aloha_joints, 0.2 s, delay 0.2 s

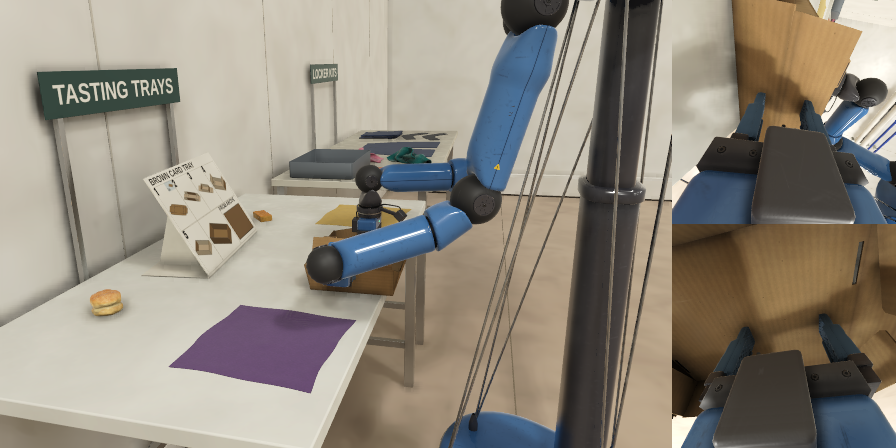R joints -23 7 84 0 -91 20, 446 -58 15, 0 0 -100, 5 -100 0, 94. L joints 22 8 67 65 -103 -22, 444 153 77, 4 -94 -34, 1 -34 94, 52. Torso joints 781. Base. Camera 114 1313 531, 28 -92 -28, -96 -29 -2
[0.391, 0.143, 1.164, 1.136, -1.792, -0.377, 0.55, -0.404, 0.125, 1.460, 0.000, -1.586, 0.358, 1.00, 0.781, 0.000, 0.000, 0.000]

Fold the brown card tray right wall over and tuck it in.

[0.375, 0.143, 1.166, 1.141, -1.777, -0.366, 0.55, -0.401, 0.129, 1.419, 0.005, -1.553, 0.354, 1.00, 0.780, 0.000, 0.000, 0.000]
